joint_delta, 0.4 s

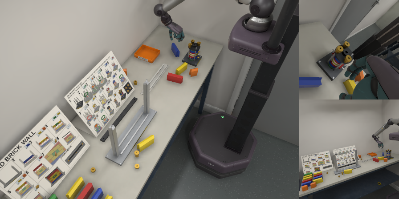R joints 22 85 45 65 126 -89 10, 522 -35 184, 0 0 -100, -95 -32 0, 36, tips 14 21 125, 24 72 125, 6 72 125, -10 40 66, -21 39 60. Torso joints 979. Base. Camera -60 1315 1258, 33 -56 -76, -86 -51 0

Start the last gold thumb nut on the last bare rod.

R341523487422366488269501t500500499i500501500m500500500r500500500l500500500 B500500500
